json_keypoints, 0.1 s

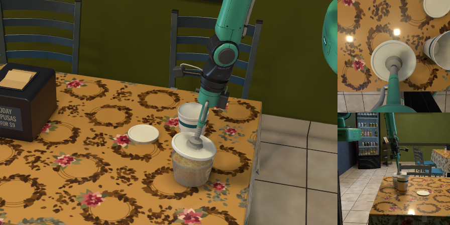R 427 168 103, 16 7 -98, 1 -100 -7, 0. Camera 276 1352 949, 16 -83 -53, -98 -21 4
{"arm": {"points": [407.0, 159.7, 220.8, 426.5, 178.4, 103.5, 426.8, 158.5, 102.1]}}

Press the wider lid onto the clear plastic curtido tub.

{"arm": {"points": [406.2, 159.9, 211.7, 425.6, 178.6, 94.3, 425.9, 158.6, 92.9]}}
